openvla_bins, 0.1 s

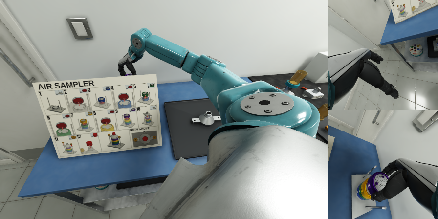R -183 -166 667, 0 70 72, -84 -39 38, 67, tips 15 3 125, 21 85 125, 4 85 125. L -353 368 297, 5 72 69, 79 39 -46, 96, tips 15 12 123, 21 -106 124, 4 -106 125. Base. Head -53 46. Camera 1361, 0 -70 -72

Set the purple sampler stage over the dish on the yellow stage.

128 131 131 128 128 128 139 128 128 128 128 128 128 128 128 128 128 128 128 128 128 128 255 128 128 128 128 128 128 128 128 128 128 128 128 128 128
